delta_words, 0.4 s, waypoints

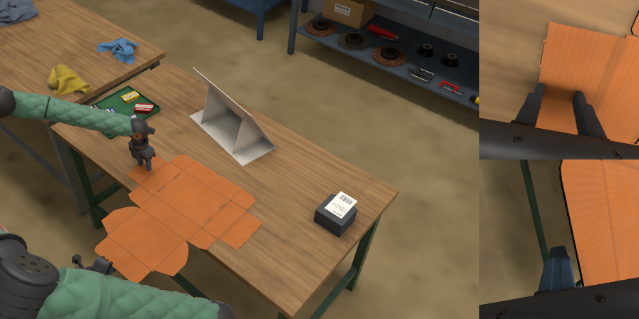R -449 1509 923, 30 69 66, 44 -71 55, 0. L -394 1456 1396, 0 100 0, 78 0 -62, 40. Base. Camera 2251, 1 71 70, 100 -1 0

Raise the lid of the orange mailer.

R right 13 up 65 away 17 tipnear 2 tipleft 2 open 1 L down 9 tipaway 0 open 1 B500500500
